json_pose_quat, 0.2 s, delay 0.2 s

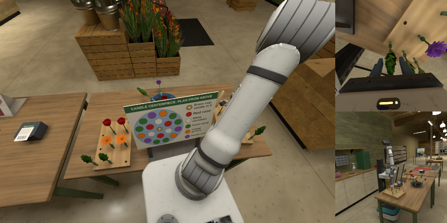R 250 -313 171, -23 -11 -97, 44 -90 -1, 46. Base. Head -14 54. Camera -5 132 830, 57 -14 -81, -24 -97 0
{"arm": {"position": [0.250, -0.313, 0.171], "rotation": [0.026, 0.966, 0.222, -0.127], "gripper": 0.046}, "base": [0.000, 0.000, 0.000], "head": [-0.239, 0.940]}

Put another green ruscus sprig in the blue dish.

{"arm": {"position": [0.247, -0.313, 0.159], "rotation": [0.030, 0.966, 0.221, -0.130], "gripper": 0.040}}
